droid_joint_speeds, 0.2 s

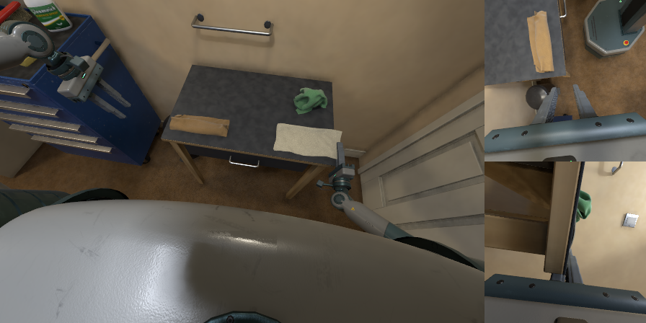R joints 1 44 -50 90 -88 -50 43, 576 -364 763, 100 -2 0, 0 0 100, 3. L joints 103 84 -116 107 100 -68 -72, 480 504 962, 8 -25 -97, -100 0 -8, 39. Torso joints 770. Base. Camera 113 10 1472, 41 6 -91, 15 -99 0

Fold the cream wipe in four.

[-0.01, 0.01, 0.01, 0.03, 0.02, 0.00, -0.02, 1.00, 0.00, 0.00, 0.00, 0.00, 0.00, 0.00, 0.00, 0.69, 0.000, 0.000, 0.000, 0.00]
